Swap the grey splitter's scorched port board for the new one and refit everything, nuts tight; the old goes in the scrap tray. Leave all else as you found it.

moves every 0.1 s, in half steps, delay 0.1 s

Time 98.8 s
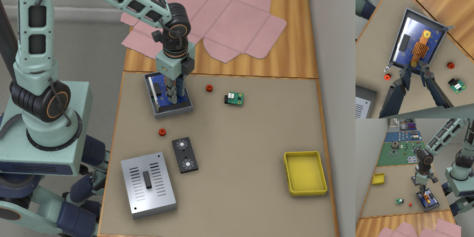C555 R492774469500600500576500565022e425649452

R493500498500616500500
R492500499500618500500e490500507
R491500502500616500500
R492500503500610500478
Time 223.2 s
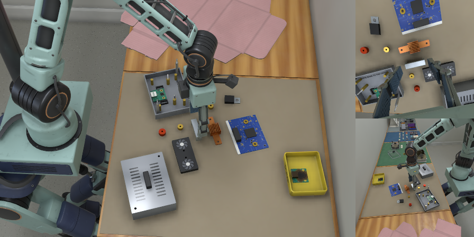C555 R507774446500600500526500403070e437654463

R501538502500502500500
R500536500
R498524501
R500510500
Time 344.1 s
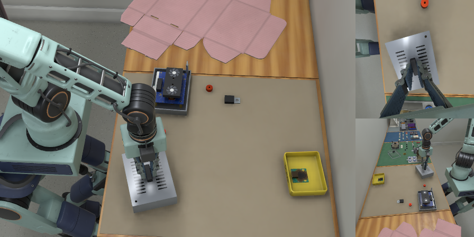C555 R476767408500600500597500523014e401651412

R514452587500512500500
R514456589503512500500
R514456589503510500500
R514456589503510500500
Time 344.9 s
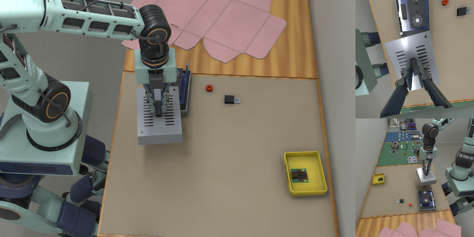C555 R482750450500600499600500504014e405648420

R517494597503512500500
R515498598503512500500
R515500598502512499500
R515502591502512499500
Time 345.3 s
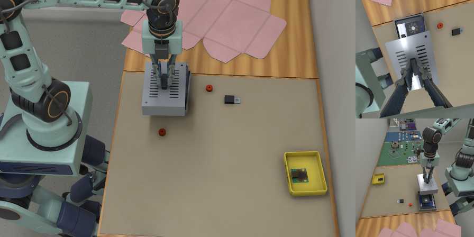C555 R485750469500600499600500496014e412647433

R512504571502510499500
R508508548502506499500
R503506525
hold
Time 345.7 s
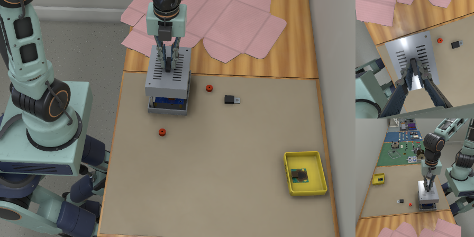C555 R487751480500600499600500491014e416647440

hold
hold
R502520499
R502540499
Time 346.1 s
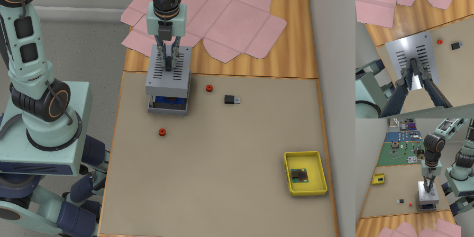C555 R487753480500600500600500491014e417647441

R500546500
R499540498
R499528498
R500518500
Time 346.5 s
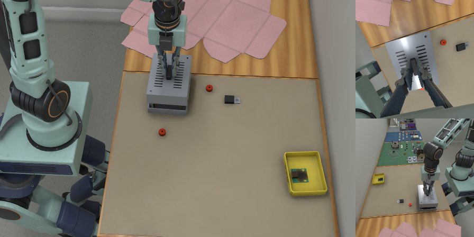C555 R487762480500600500600500491014e419647445

R500510500
R498510501
R500514500
R500518500
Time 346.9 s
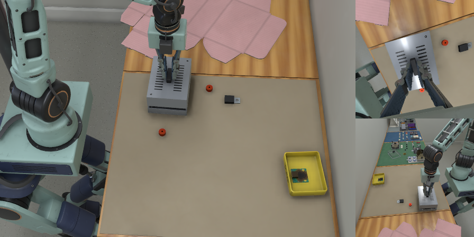C555 R487765480500600500600500491014e420648447

R500514500
R500510500
hold
hold
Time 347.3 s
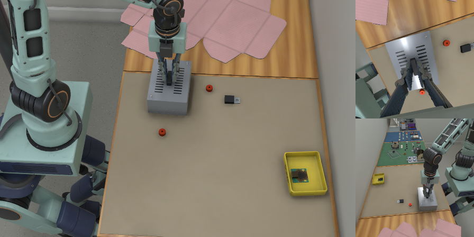C555 R487767480500600500600500491014e421648448

R500504500500500500512
hold
hold
hold
hold
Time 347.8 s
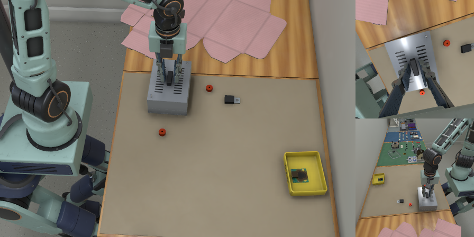C555 R487767480500600500600500491026e421648449

hold
R499478498
R498460494500498500508
R497462475500492500500
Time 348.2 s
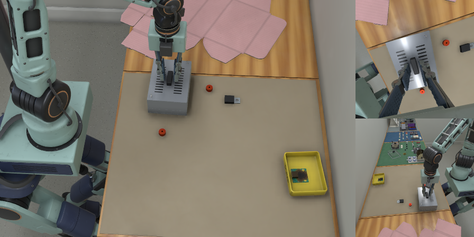C555 R487763480500600500600500492027e419647445

R494478455500488500500
R491492430500482500500
R489502414500476500500
R488518409498474501500
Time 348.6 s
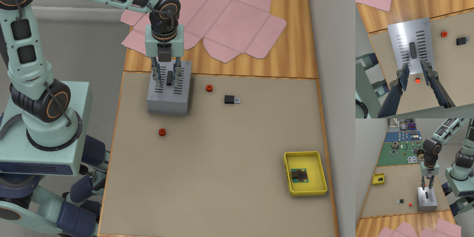C555 R485761466500600501600499505034e414647436

R489532414498476501500
R490550425498480501500
R491562434498482501500
R492554452497486500500
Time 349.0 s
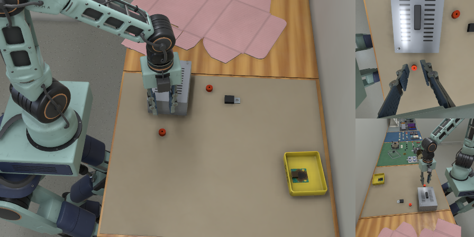C555 R483771449499600501598500521034e415647435

R495538466499490498500
R497520482
hold
hold
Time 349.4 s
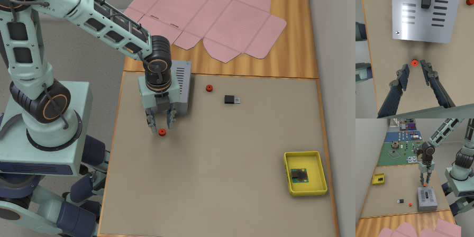C555 R482776444500600500597500526034e417647437

hold
R501522502500500500497
R501540502
R500538500
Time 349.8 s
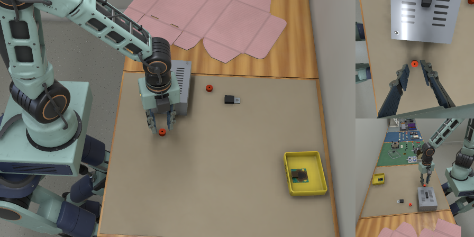C555 R482780445500600500597500525031e421647441

R500524497e521504529
hold
hold
R500500500
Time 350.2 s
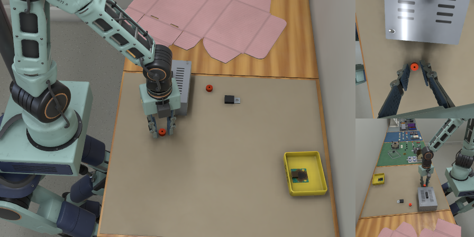C555 R482783444500600500597500525031e424648445

R500500500500500500469
hold
hold
hold
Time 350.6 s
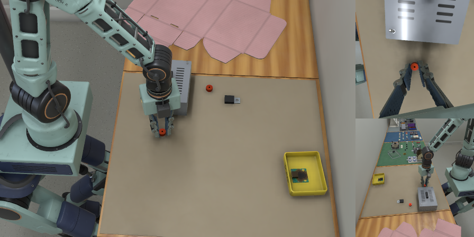C555 R482783444500600500597500526019e424648445

hold
hold
hold
hold
R495476511500496500500
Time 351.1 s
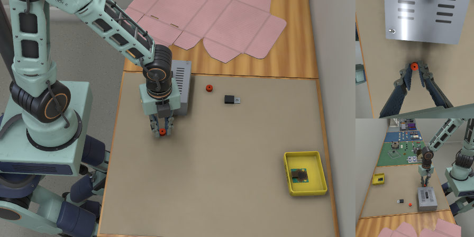C555 R482783444500600500597500525018e424648445

R491450522500490500500
R484430536500482500500
R481420549500476500500
R477420559498472501500
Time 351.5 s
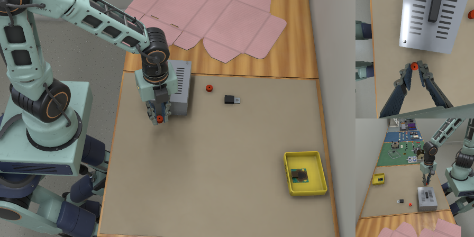C555 R479767453501600500592499540018e412647430

R475434563500468503500
R477466559500472503500
R482494546501478502500
R489504525501488502500
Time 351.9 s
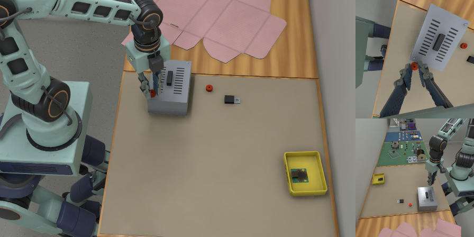C555 R475761464500600499584500555018e408647425

hold
hold
hold
R502504499
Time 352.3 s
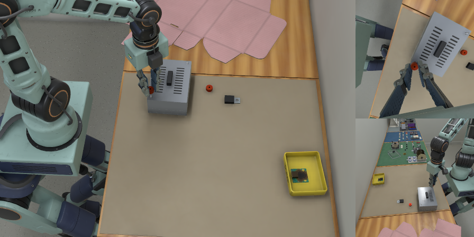C555 R474761465500600500583500556018e409647425

R502508499
R500510500
R500510500
R500510500
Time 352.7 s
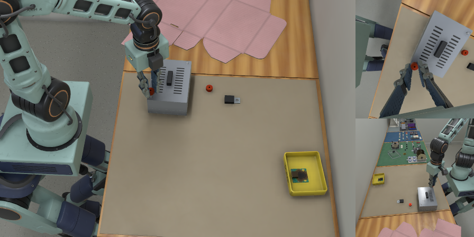C555 R474763464500600499583500556018e409647427

R500510500
R500508500
R502506499
hold
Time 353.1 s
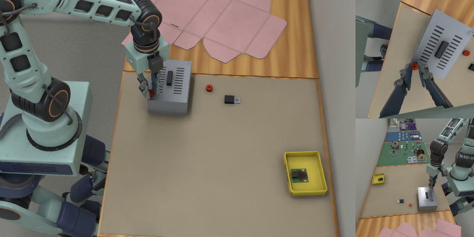C555 R475765464500600500583500556018e410647428

hold
hold
R500504500
R500510500
R500510500
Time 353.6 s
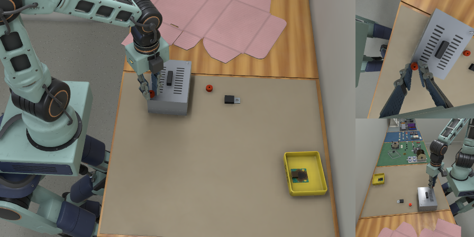C555 R475766464500600500583500556018e411647429

R500506500502506499500
R500504500502542499500
R500504500500584500500
R500504500500604500500
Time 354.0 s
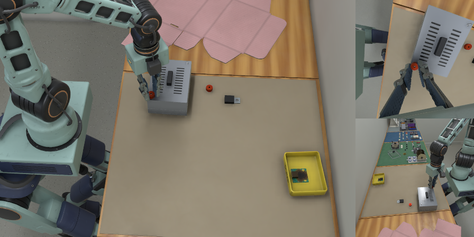C555 R474766464500600500596500528018e410647430

R498504501500606500500
R498504501500604500500
R498504501502606499500
R500504500502608499500
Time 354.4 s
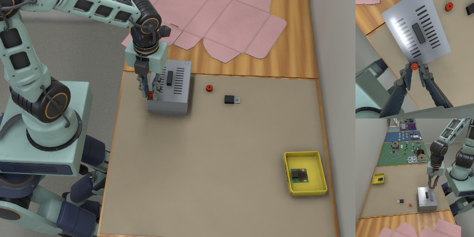C555 R474766464500600500588500452018e409647431

R501504502501608502500
R501504502501608502500e504500502
R501502502500606500500
R501502502500606500500
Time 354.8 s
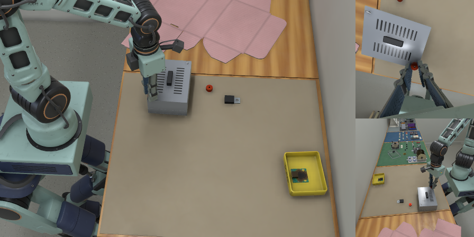C555 R474766465500600500527500404018e409647432

R501502502502606499500
R501502502502606499500
R501502502500606500500
R501502502500606500500
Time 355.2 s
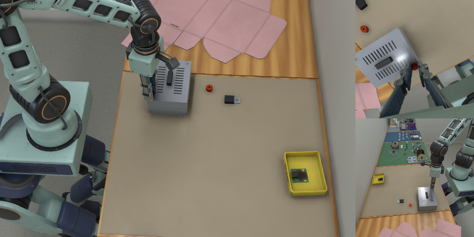C555 R474766465500600500450500413018e409647433

R501502502502606499500
R501502502502606499500
R503502500500600500500
R502502499500570500500
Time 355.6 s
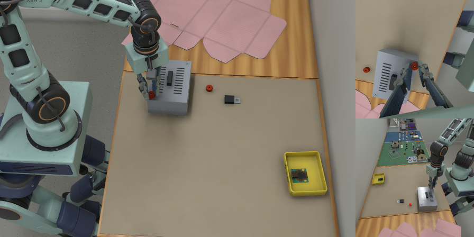C555 R474766465500600500404500473018e409647434

R500502500500534500500
R500502500500514500500
hold
hold
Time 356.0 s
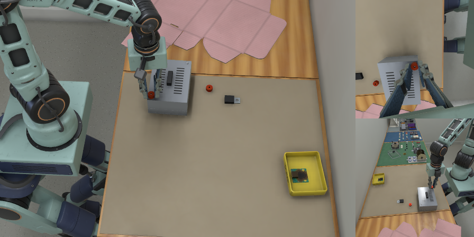C555 R474766465500600500401500490018e409647435

R502502499500454500510
R500502497500410500500
R500502497500394500500
R499500498500394500500
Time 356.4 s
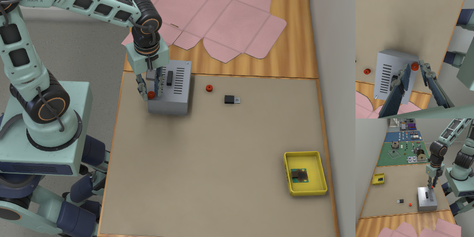C555 R474767465500600500419500441028e409647434

R500500500500394500500e503500488
R500500500500396500500
R500500500500394500500
R500498500500396500500
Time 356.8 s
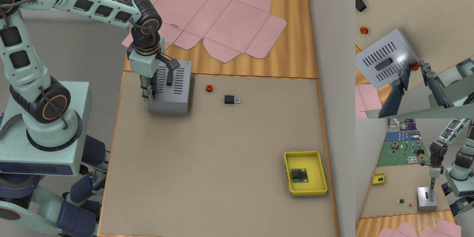C555 R474767465500600500495500400028e409647432

R500500500500394500500
R500500500500394500500
R500500500500394500500
R500500500499396498500
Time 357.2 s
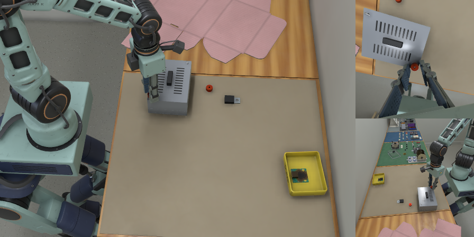C555 R474766465500600500560501420028e410647432

R500500500499394498500
R500500500500396500500
R501498502500396500500
R500498500500396500500
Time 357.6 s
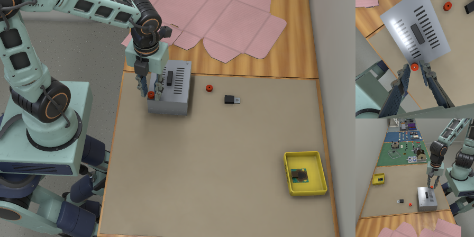C555 R474766465500600500599500486028e410647431

R500500500500394500500e507500490
R500500500500400500472
R500500500499430498500
hold
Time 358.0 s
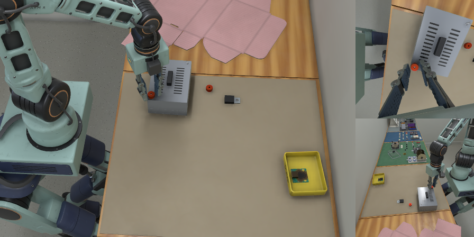C555 R474766465500600500586500552022e411647429

R498500501500530500500
R500500500500580500500
R500500500500602500500
R500500500501606502500
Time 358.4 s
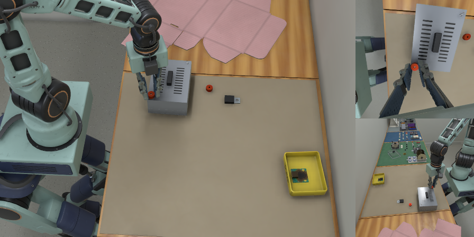C555 R474766465500600500600500499019e410647430

R500500500501606502500
R500500500500606500500
R500500500500606500500
R500500500500606500500
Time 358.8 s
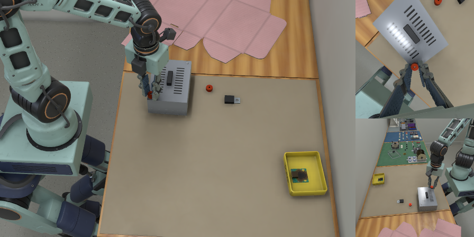C555 R474766465500600500569500428019e409647432

R500500500500606500500
R500500500500606500500
R500500500500604500500
R500500500500606500500
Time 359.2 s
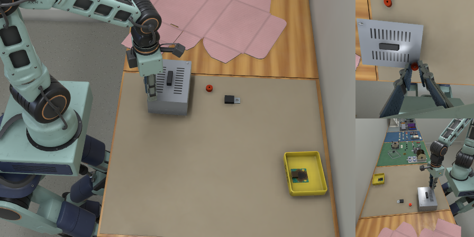C555 R474766465500600500507500400019e409647433

R500500500502606499500e500500497
R500500500502606499500
R500500500502606499500
R500500500500606500500
